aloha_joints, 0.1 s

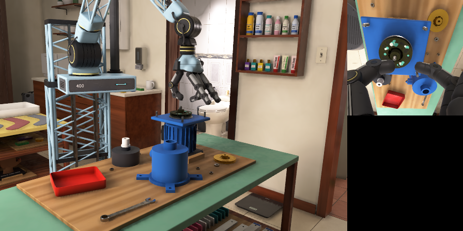R joints -6 31 20 106 -13 45 15, 656 230 1045, 1 1 -100, 95 30 1, 37, tips 0 -31 158, 30 125 157, 0 29 160, -30 125 157. Torso joints 564. Base. Camera 1687 -441 1240, -84 50 -21, 51 86 2
[-0.102, 0.533, 0.340, 1.850, -0.234, 0.789, 0.259, 0.24, 0.000, -0.031, 0.158, 0.030, 0.125, 0.157, 0.000, 0.029, 0.160, -0.030, 0.125, 0.157, 0.564, 0.000, 0.000, 0.000]

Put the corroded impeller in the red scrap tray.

[-0.098, 0.516, 0.338, 1.908, -0.233, 0.756, 0.261, 0.24, 0.000, -0.031, 0.158, 0.030, 0.125, 0.157, 0.000, 0.029, 0.161, -0.030, 0.124, 0.157, 0.564, 0.000, 0.000, 0.000]
